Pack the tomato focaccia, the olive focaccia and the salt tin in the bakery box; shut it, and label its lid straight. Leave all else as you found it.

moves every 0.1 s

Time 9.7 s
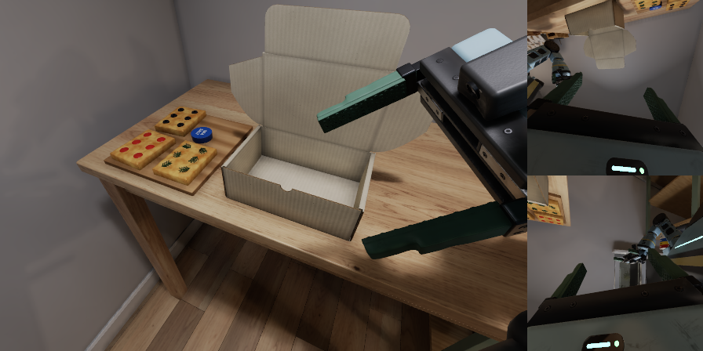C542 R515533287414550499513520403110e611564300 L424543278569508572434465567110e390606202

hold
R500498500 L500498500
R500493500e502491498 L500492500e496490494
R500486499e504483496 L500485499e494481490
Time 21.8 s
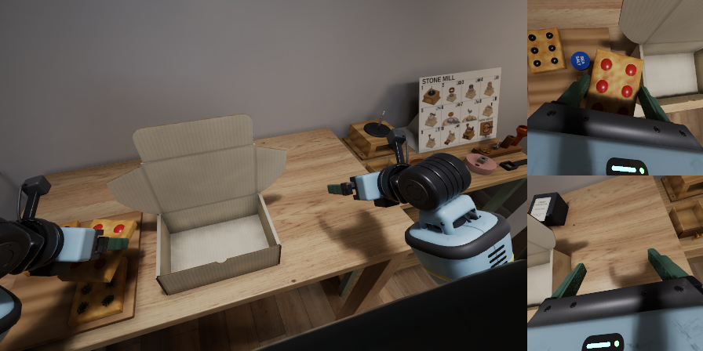C542 R553603356480570568596500528110e596617272 L425604319500584554600501499086e390607237

L557508525500493499500e535506541
L556513525500491499500
L555515526501488500500
L552516526501485500500
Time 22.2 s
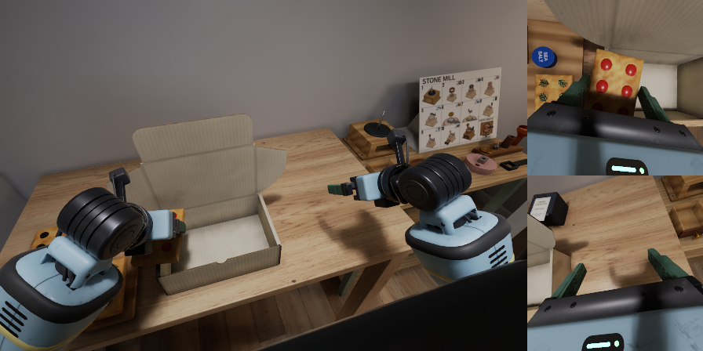C542 R553603356480570568596500528110e596616272 L448610330492584554599500514086e408609253

L543514523500486500500
L533511518500489500500
L517506510501494500500
L505502503
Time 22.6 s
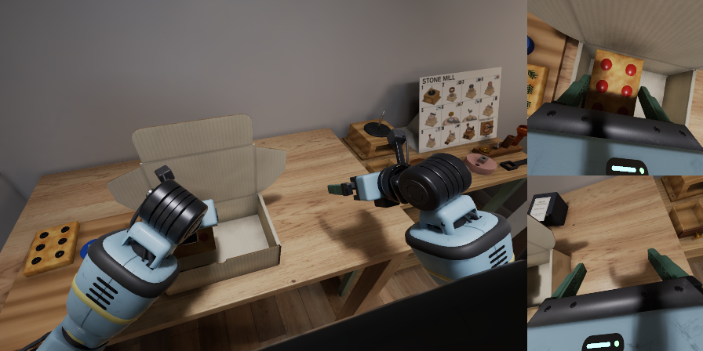C542 R553603356480570568596500528110e596616272 L460614337484584552596501528086e423609261

L499500500500500499500
hold
L500503500
L500519502
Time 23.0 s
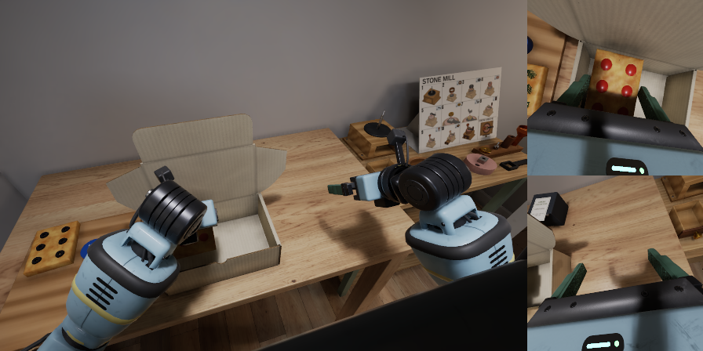C542 R553603356480570568596500528110e596616272 L460615337485584552596500528086e423609261

L499536503
L498545503500501500500
L498543504
L499534502e496506489
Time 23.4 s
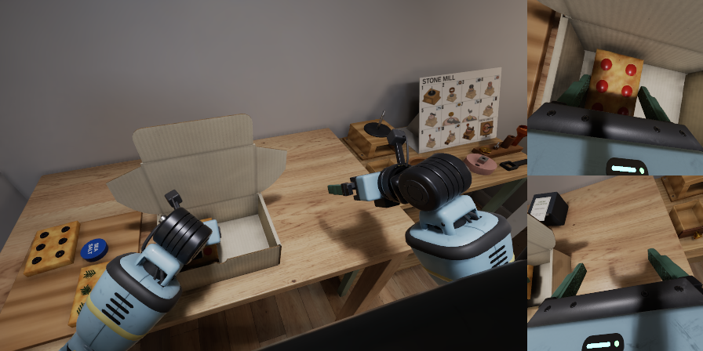C542 R553603355480571568596500528110e596616272 L460634338485584552596500527086e422614254

L500523500
L500513500
L500508500500500500519
hold
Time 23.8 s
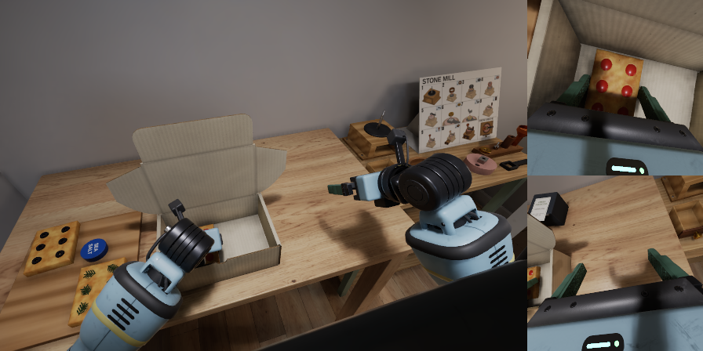C542 R553603356480570568596500528110e596616272 L459639338485584552596500527094e421615252

hold
hold
hold
hold
L500485500
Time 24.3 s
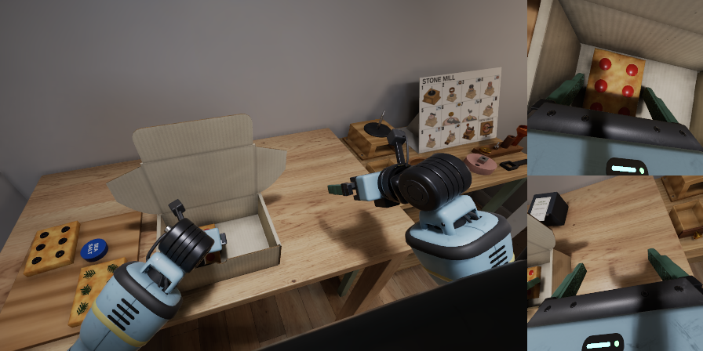C542 R553603355480571568596500528110e596616272 L459638338485584552596500527105e421615252

L501470500500500500505
L507460503500503500500
L508459505499505500500
L490460504498505499500
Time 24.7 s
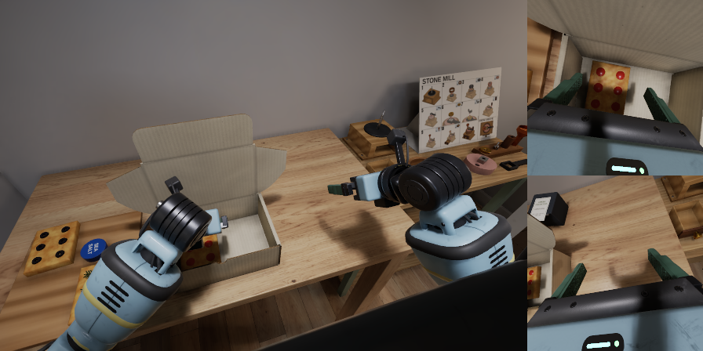C542 R553603356480570568596500528110e596616272 L461621340488584553597500522110e423611258

L467466500496505499500e476486508
L450479497496503498500e465490497
L443491495497501496500
L441502493498500496500
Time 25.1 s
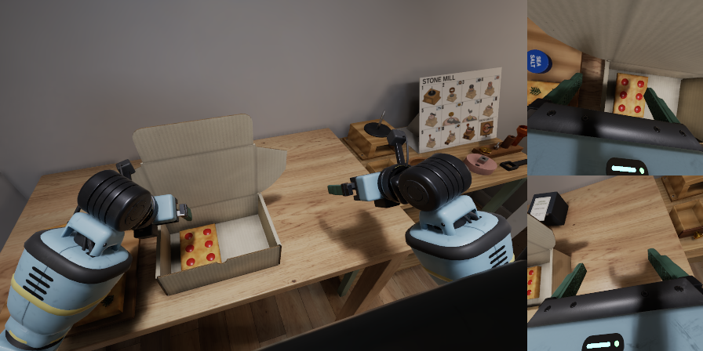C542 R553603355480571568596500528110e596616272 L440614338494587549598497519110e410607258

L441504494499499497500
L440508495
L441510495500497499500
L441512496502496500500
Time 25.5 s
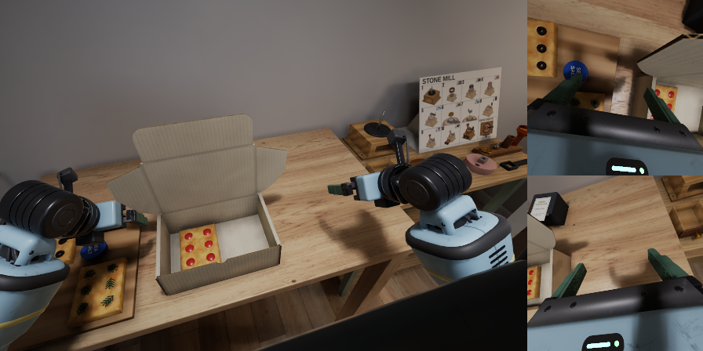C542 R553603355480570568596500528110e596617272 L414617336494587548597494522110e397607247

L441513498503496502500
L440514499503495503500
L440514499503494503500
L440516499504494503500
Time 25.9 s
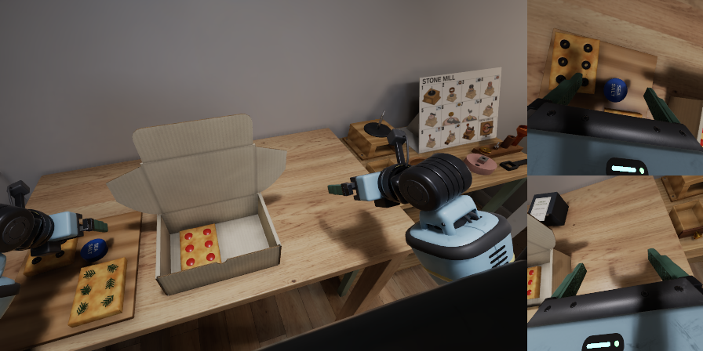C542 R553603355480570568596500528110e596616272 L388624336487585552596497529110e388605237

L442515500504494504500
L451513500504495504500
L462510500503496504500
L479506499502497502500
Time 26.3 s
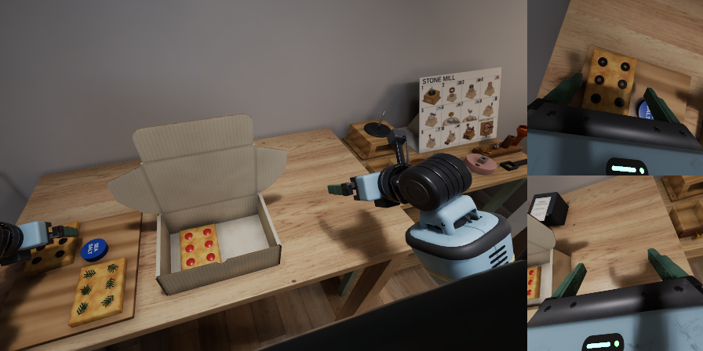C542 R553603355480570568596500528110e596616272 L369629336480581554594500535110e384603231

L493501500
hold
hold
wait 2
L501500500
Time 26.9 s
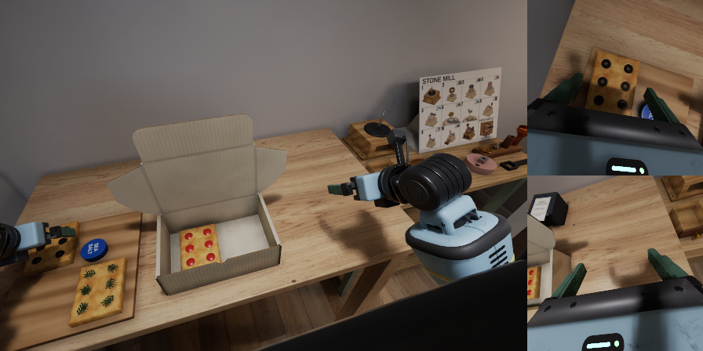C542 R553603356480570568596500528110e596616272 L368629336479581555593500536110e384603231

hold
hold
hold
L498509504
L497517508
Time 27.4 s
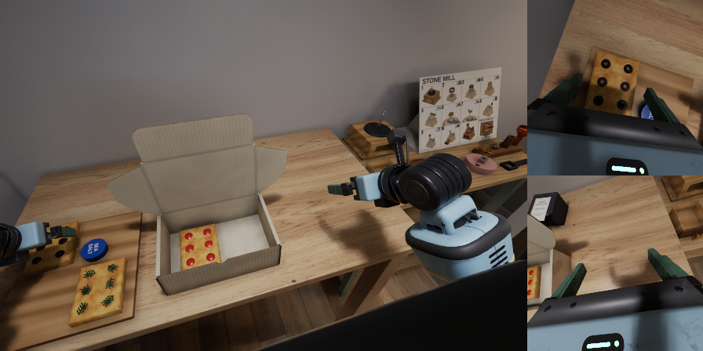C542 R553603356480570568596500528110e596616272 L368630336479581555593500536110e384604231

L497520508
L498517506
L498512503
L499507501
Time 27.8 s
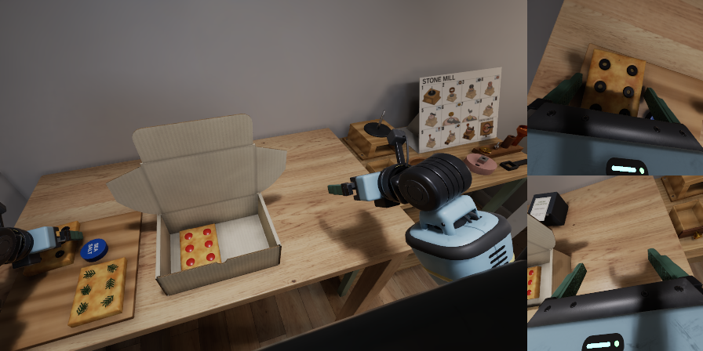C542 R553603355480571568596500528110e596616272 L367637339479581555593500536110e386605233

L500504500
hold
hold
L500499500500500500475
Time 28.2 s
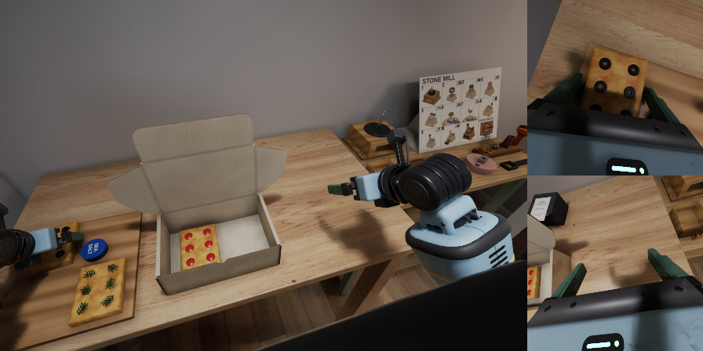C542 R553603356480570568596500528110e596616272 L367639339479581555593500536110e387605233

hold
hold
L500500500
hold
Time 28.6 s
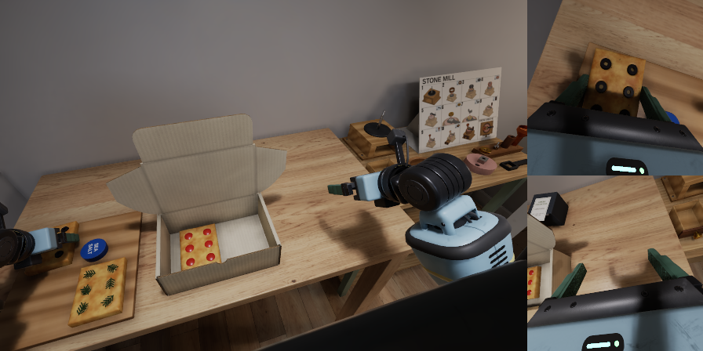C542 R553603356480570568596500528110e596616272 L367638339479581555593500536088e386605233

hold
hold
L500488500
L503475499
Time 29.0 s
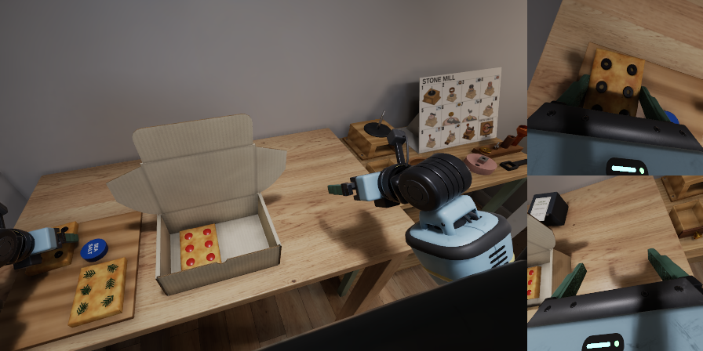C542 R553603355480571568596500528110e596616272 L367637339479581555593500536086e386605233

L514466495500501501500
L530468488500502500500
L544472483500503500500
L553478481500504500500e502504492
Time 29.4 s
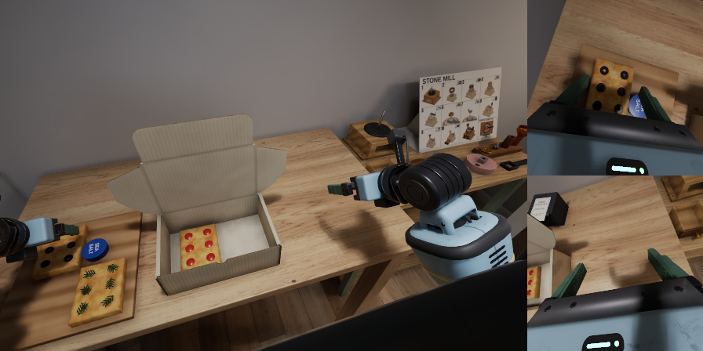C542 R553603356480570568596500528110e596616272 L379623334480581556594500533089e385604231

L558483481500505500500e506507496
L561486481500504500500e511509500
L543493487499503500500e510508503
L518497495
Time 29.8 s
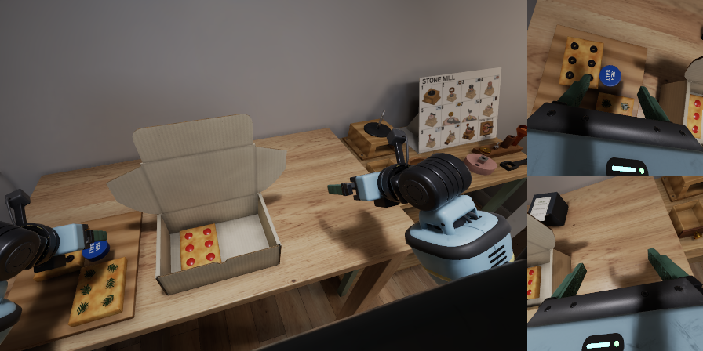C542 R553603356480570568596500528110e595617272 L401617327483580557596501528085e388607231

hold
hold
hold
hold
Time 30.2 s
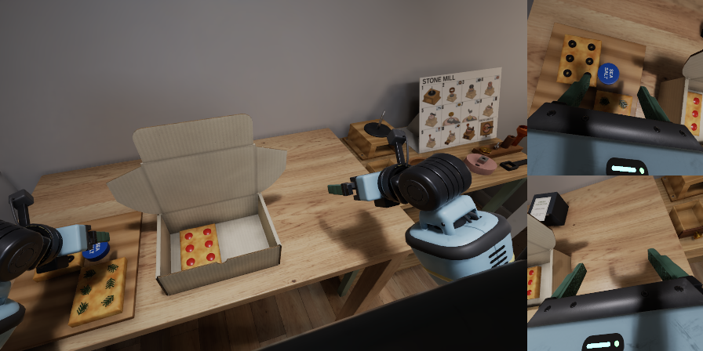C542 R553603356480570568596500528110e596616272 L402617327483581556596501527085e389608231

L498503503495510499483
L496507506490522498500
L494509508488530497500
L495511507488533497500
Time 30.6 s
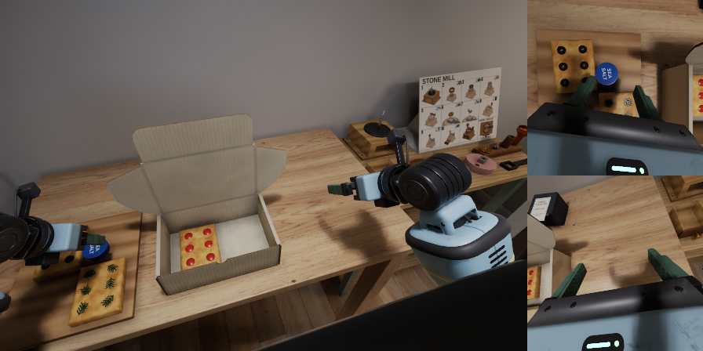C542 R553603356480570568596500528110e596616272 L401620329500588548600500500068e384603234

L495510507491534496500
L494509507495533496500
L494508506498532496500
L495508506500531496500
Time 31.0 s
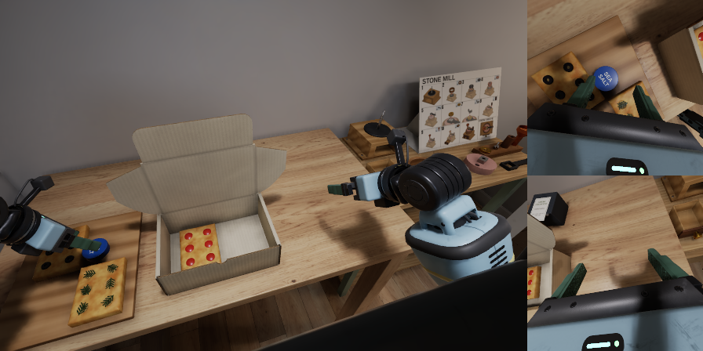C542 R553603356480570568596500528110e596616272 L398624332525591534588493454068e381596239

L495508505503531496500
L495508505505530497500
L494507505507529497500
L494507505507528497500
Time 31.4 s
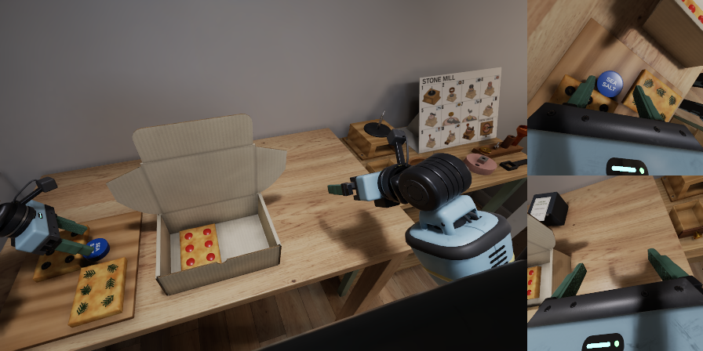C542 R553603356480570568596500528110e596616272 L396627334543587524559493420068e381593245

L495507504507525498500
L497505503507520498500
L498503501504511499500
L499501500
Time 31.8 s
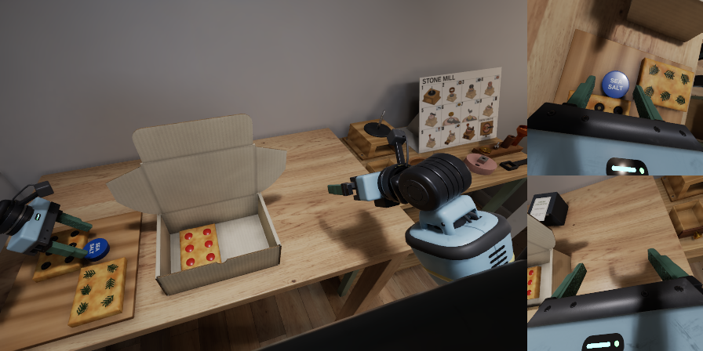C542 R553603356480571568596500528110e596616272 L394630335552584518534499406068e382590251

hold
hold
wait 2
L499500500
hold
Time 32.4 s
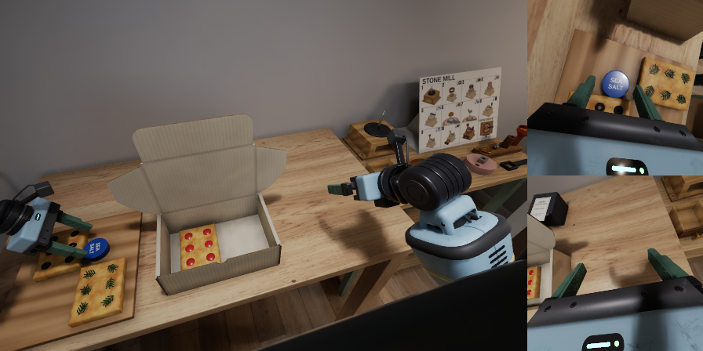C542 R553603356480570568596500528110e596616272 L394630335551584518534499406068e382590251

L499500500
hold
hold
L503507500500503500500
L507514500500505500500
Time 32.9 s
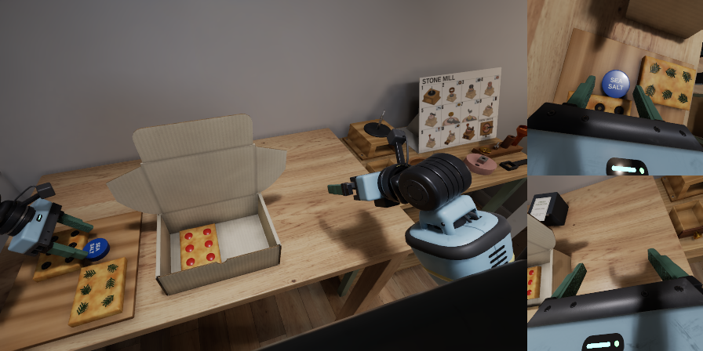C542 R553603356480570568596500528110e596616272 L395632335552584516531499405068e383590251

L508518501
L506518501
L503514501
L501509500
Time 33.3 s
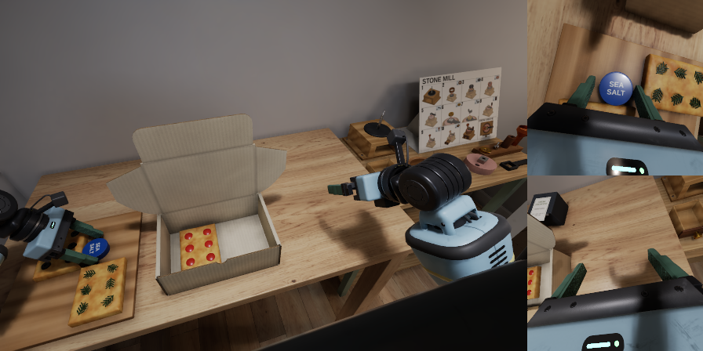C542 R553603356480571568596500528110e596617272 L397638336552584516530499404068e385592252

L500504500
hold
hold
L500500500500500500485
hold
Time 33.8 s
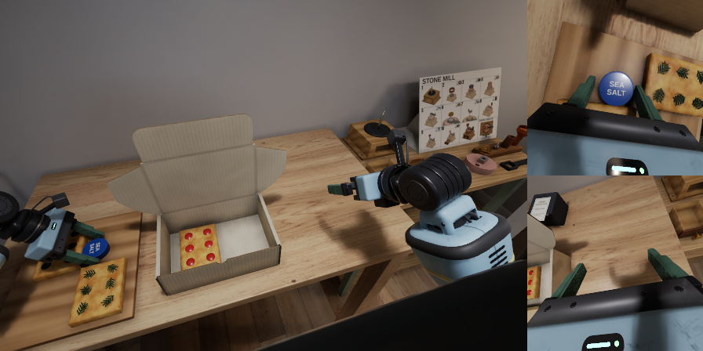C542 R553603356480570568596500528110e596616272 L397639336552584516530500404066e385593252

hold
hold
hold
L500500500500500500497
L500500500500500500497
L500500500500500500497
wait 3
L500487500
L501473500
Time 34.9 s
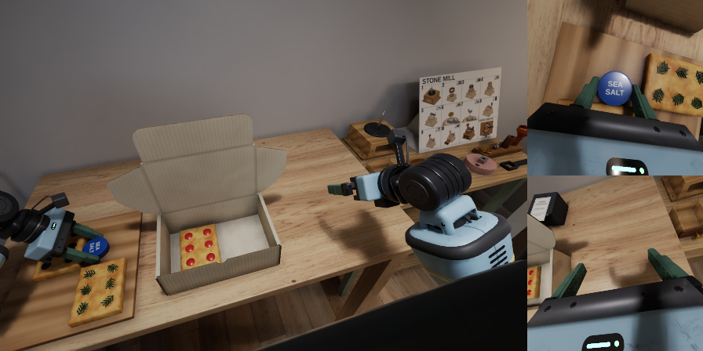C542 R553603355480571568596500528110e596616272 L397637336552584515530499404056e385592252

L507462499501496500500
L515458496500492500500
L521456494500489500500
L526456494500488500500
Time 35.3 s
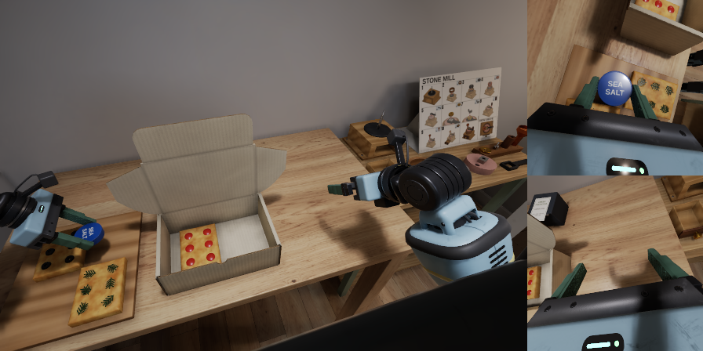C542 R553603356480570568596500528110e596616272 L402620335550584522539500408056e381591248

L529460494500486500500
L531463495500485499500
L533467496500484499500
L534470498500484500500
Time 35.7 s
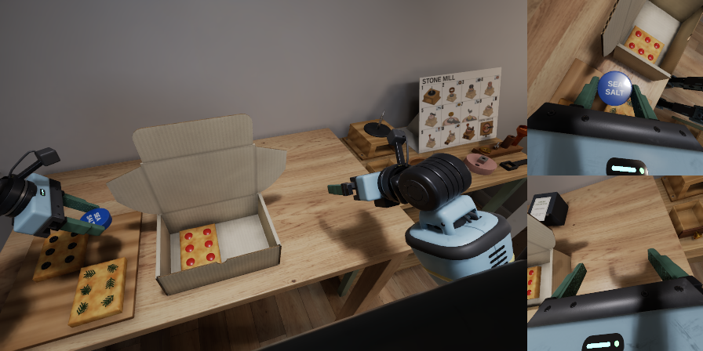C542 R553603356480570568596500528110e596616272 L415603332544584532559500419056e381592246

L536473500500483500500
L537477501499482499500
L539481503499482499500
L541484505500481500500
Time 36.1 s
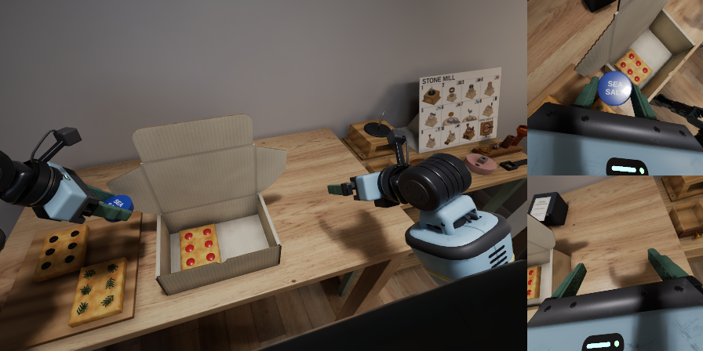C542 R553603356480570568596500528110e596617272 L431593332534584542578500437056e386592253

L544490507500479500500e530505527
L547496509500478500500e529501528
L552505510500478500500e530498528
L554513511500478500500e538502527
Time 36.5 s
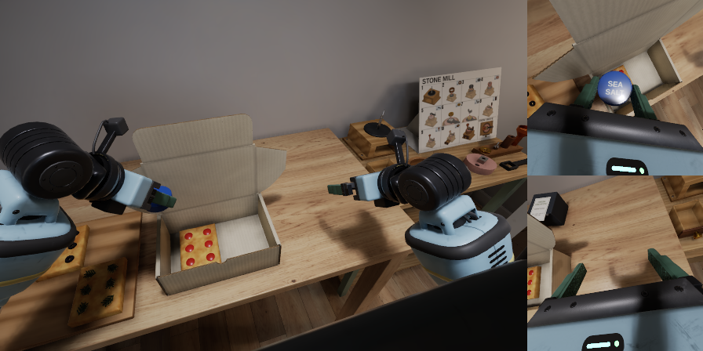C542 R553603356480571568596500528110e596617272 L452592336519584550593500464056e398593265

L554521512500481500500
L553528512501484500500
L551534511501488500500
L548537510500492500500
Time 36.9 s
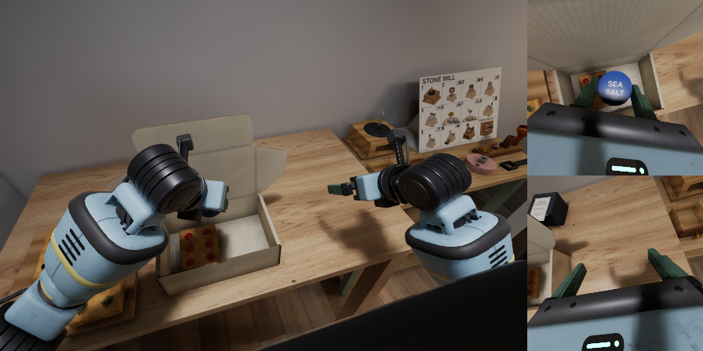C542 R553603356480571568596500528110e596616272 L475603341506584554599501488056e418597272

L540534509500496499500
L530528507500498499500
L515516503
L504505501
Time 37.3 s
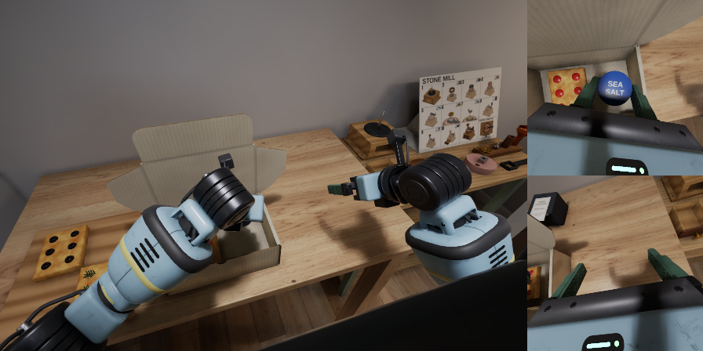C542 R553603355480571568596500528110e596616272 L488614344504584554600500493056e429600273

L500501500
hold
hold
hold
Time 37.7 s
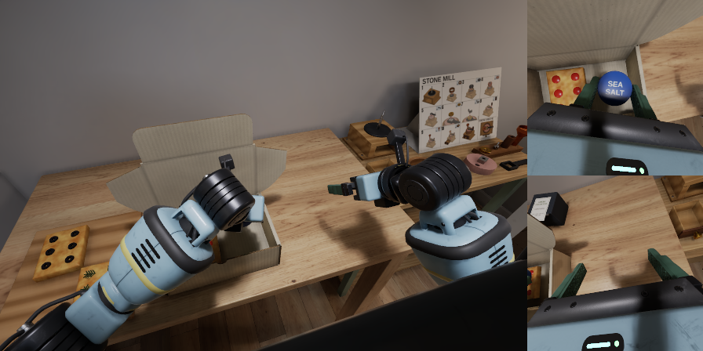C542 R553603356480570568596500528110e596616272 L488614344504584554600500492056e429600273

L499521502
L499542505
L499552506e498513487
L500547506e499510489
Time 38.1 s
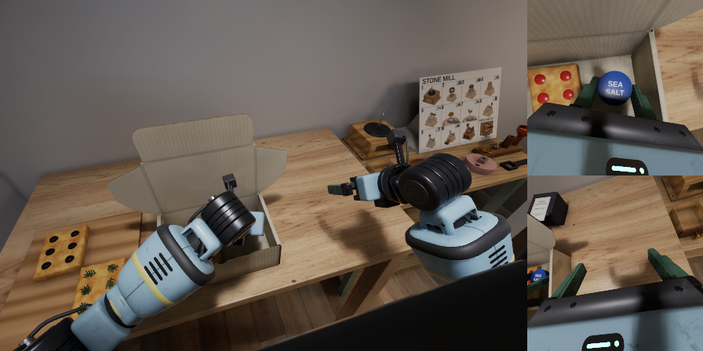C542 R553603356480570568596500528110e596617272 L488631346504584554600500492056e428604269

L500537503
L500526500
L499514500
L499507500500499500513
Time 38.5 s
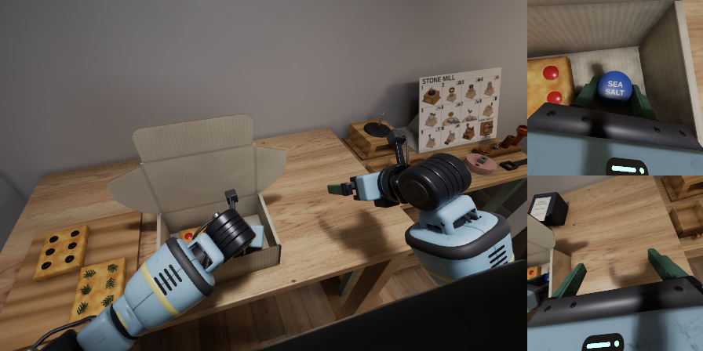C542 R553603356480570568596500528110e596617272 L488641346504584554600500492057e429607266

hold
L501500500500500500500
L500500500
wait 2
L500485500
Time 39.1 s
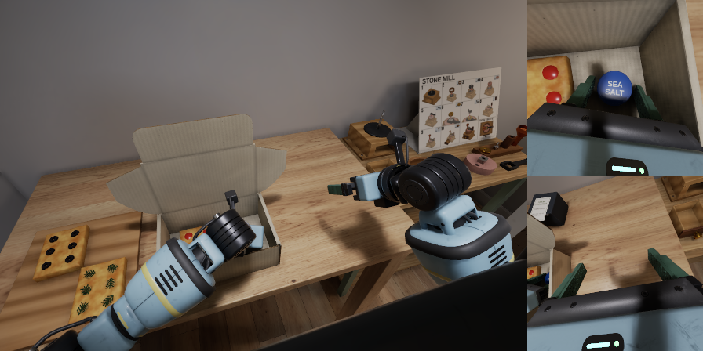C542 R553603356480570568596500528110e596617272 L488642346504584554600500493069e429607265

L498471499500500501540
L483465497498498503540
L466468494496496505540
L452468492494494505527e474487506
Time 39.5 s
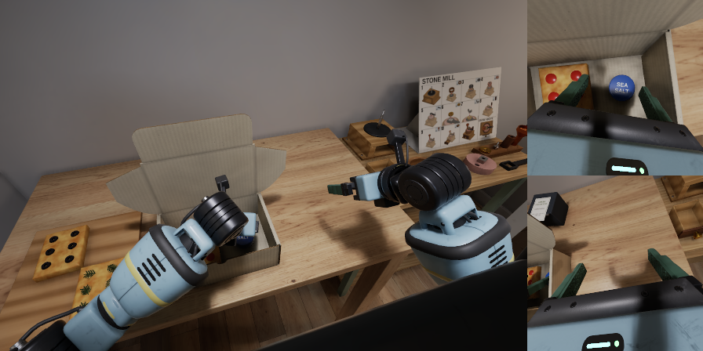C542 R553603356480570568596500528110e596617272 L480628345499585552600504495097e425604268

L444470490492491504500e470486504
L440474490492490501500
L438480490492490498500
L437488491493490494500
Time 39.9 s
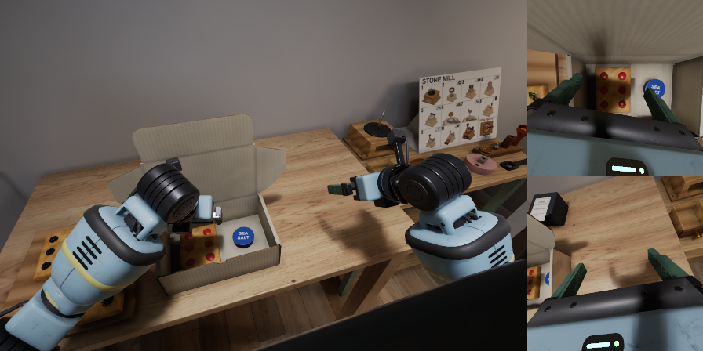C542 R553603356480570568596500528110e596617272 L456617341492591542600505508110e411599267

L437494491495491492500
L437500491498493491500
L437504492501493491500
L437508493504494493500
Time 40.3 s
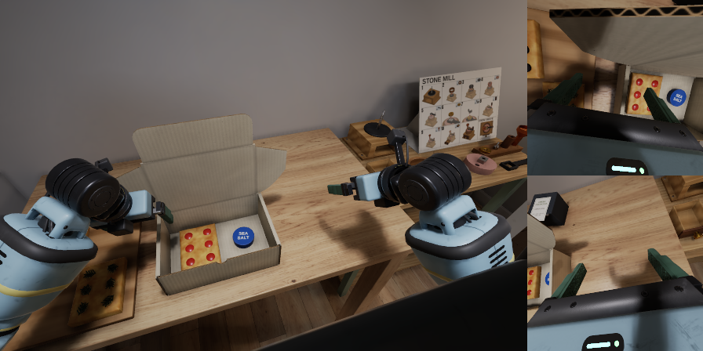C542 R553603356480570568596500528110e596617272 L429616337499593538598493520110e396600256

L437511494506494497500
L437514495507494501500
L437516495508495504500e474497462
L436518495508495507500
